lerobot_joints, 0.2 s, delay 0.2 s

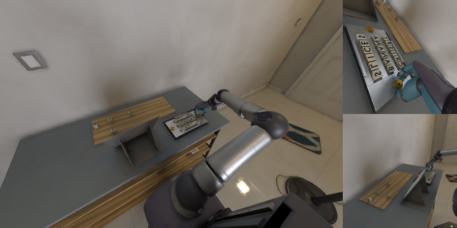R joints 91 61 60 76 -14 59 -78, 434 -392 790, -1 0 -100, 84 55 0, 19, tips 15 28 124, 24 61 125, 6 63 125, -10 40 62, -21 40 56. Torso joints 521. Base. Head -31 44. Camera 11 109 1410, 61 -36 -70, -51 -86 0
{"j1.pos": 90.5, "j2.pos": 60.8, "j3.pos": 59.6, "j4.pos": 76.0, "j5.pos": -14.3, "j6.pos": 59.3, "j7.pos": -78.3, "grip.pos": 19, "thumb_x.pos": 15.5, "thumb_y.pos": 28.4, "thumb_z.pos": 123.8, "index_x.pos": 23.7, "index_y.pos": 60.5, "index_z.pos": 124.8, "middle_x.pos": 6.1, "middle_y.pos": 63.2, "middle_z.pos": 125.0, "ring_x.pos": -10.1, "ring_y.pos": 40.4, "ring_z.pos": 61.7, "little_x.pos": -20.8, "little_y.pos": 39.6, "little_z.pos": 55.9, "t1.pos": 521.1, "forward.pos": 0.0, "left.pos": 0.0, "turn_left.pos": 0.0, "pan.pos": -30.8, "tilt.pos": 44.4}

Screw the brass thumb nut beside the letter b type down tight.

{"j1.pos": 83.6, "j2.pos": 39.1, "j3.pos": 39.3, "j4.pos": 99.0, "j5.pos": -5.9, "j6.pos": 17.9, "j7.pos": -32.6, "grip.pos": 3, "thumb_x.pos": 16.4, "thumb_y.pos": 45.1, "thumb_z.pos": 119.3, "index_x.pos": 22.5, "index_y.pos": 51.8, "index_z.pos": 121.9, "middle_x.pos": 5.8, "middle_y.pos": 53.5, "middle_z.pos": 121.5, "ring_x.pos": -10.1, "ring_y.pos": 40.8, "ring_z.pos": 58.4, "little_x.pos": -21.1, "little_y.pos": 40.2, "little_z.pos": 53.3, "t1.pos": 521.0, "forward.pos": 0.0, "left.pos": 0.0, "turn_left.pos": 0.0, "pan.pos": -30.7, "tilt.pos": 44.4}
